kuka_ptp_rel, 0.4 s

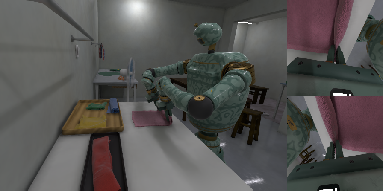R joints 82 30 -86 108 139 -116 27, 346 -92 41, -44 2 -90, 90 1 -44, 6. L joints 75 26 -80 116 126 -121 41, 338 68 32, -25 -1 -97, -97 -1 25, 7. Torso joints 298. Base. Camera 686 835 386, -23 -94 -26, -97 22 6

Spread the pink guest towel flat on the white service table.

R: PTP_REL {A1 1.92, A2 -2.15, A3 -1.56, A4 -7.59, A5 8.79, A6 -3.48, A7 -2.63}
R: GRIP(6.7)
L: PTP_REL {A1 0.68, A2 -2.02, A3 0.60, A4 -12.54, A5 14.45, A6 -3.58, A7 -6.36}
L: GRIP(7.0)
